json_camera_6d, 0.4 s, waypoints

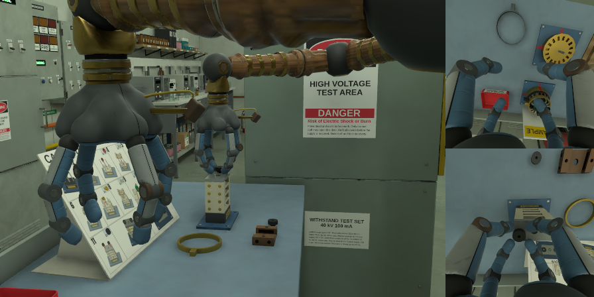R -11 52 1360, 2 99 17, -84 11 -53, 38, tips 0 -29 179, 29 0 178, 0 29 179, -29 0 179. L -142 94 623, 2 99 17, 68 11 -72, 99, tips 0 59 179, 60 0 179, 0 -59 179, -59 0 179. Camera 1274, -2 -99 -17
{"right": {"position": [-0.011, 0.052, 1.360], "rotation": [0.544, 0.133, -0.829, -0.839, 0.108, -0.533], "gripper": 0.038, "thumb": [0.000, -0.029, 0.179], "index": [0.029, 0.000, 0.178], "middle": [0.000, 0.029, 0.179], "ring": [-0.029, 0.000, 0.179]}, "left": {"position": [-0.142, 0.094, 0.623], "rotation": [0.731, -0.128, 0.670, 0.682, 0.110, -0.723], "gripper": 0.099, "thumb": [0.000, 0.059, 0.179], "index": [0.060, 0.000, 0.179], "middle": [0.000, -0.059, 0.179], "ring": [-0.059, 0.000, 0.179]}}

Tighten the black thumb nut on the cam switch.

{"right": {"position": [-0.010, 0.051, 1.360], "rotation": [0.971, 0.021, -0.239, -0.239, 0.170, -0.956], "gripper": 0.038, "thumb": [0.000, -0.028, 0.179], "index": [0.029, 0.000, 0.178], "middle": [0.000, 0.029, 0.178], "ring": [-0.029, 0.000, 0.179]}, "left": {"position": [-0.142, 0.094, 0.623], "rotation": [0.731, -0.128, 0.670, 0.682, 0.110, -0.723], "gripper": 0.099, "thumb": [0.000, 0.059, 0.179], "index": [0.060, 0.000, 0.179], "middle": [0.000, -0.060, 0.179], "ring": [-0.060, 0.000, 0.179]}}
